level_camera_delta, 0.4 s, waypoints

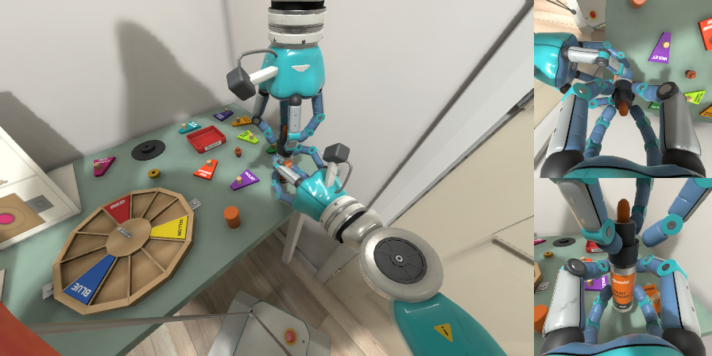R 35 236 242, -49 12 86, 66 69 28, 37, tips 0 -25 122, 25 0 122, 0 25 122, -26 0 122. L 33 177 248, 2 100 -1, -100 2 -7, 32, tips 0 24 123, 23 0 123, 0 -22 122, -22 0 123. Base. Head 23 49. Camera 1109, 0 75 66, 100 0 0

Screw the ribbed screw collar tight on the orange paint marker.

R500500500500500500485t500520490i469506482m503467480r531506482 L499500499499448500501t500500500i501500500m500499501r499500501 B500500500
